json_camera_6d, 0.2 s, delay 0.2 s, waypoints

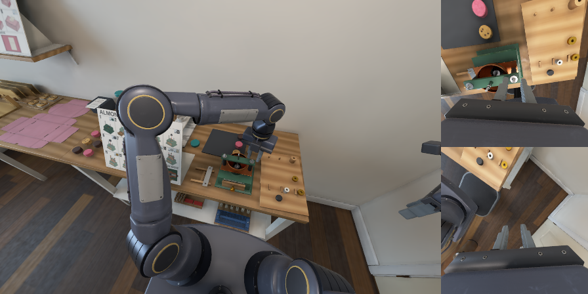R 469 155 360, 0 65 76, 90 -33 28, 26. L 134 39 586, -2 66 75, 87 38 -31, 26. Base. Camera 657, 0 -65 -76
{"right": {"position": [0.469, 0.155, 0.360], "rotation": [-0.436, -0.687, 0.581, 0.900, -0.334, 0.281], "gripper": 0.026}, "left": {"position": [0.134, 0.039, 0.586], "rotation": [0.490, -0.646, 0.585, 0.871, 0.377, -0.314], "gripper": 0.026}, "base": [0.000, 0.000, 0.000]}

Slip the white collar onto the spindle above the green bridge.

{"right": {"position": [0.469, 0.155, 0.360], "rotation": [-0.436, -0.687, 0.581, 0.900, -0.334, 0.281], "gripper": 0.026}, "left": {"position": [0.166, 0.034, 0.560], "rotation": [0.665, -0.553, 0.502, 0.746, 0.509, -0.428], "gripper": 0.036}, "base": [0.000, 0.000, 0.000]}
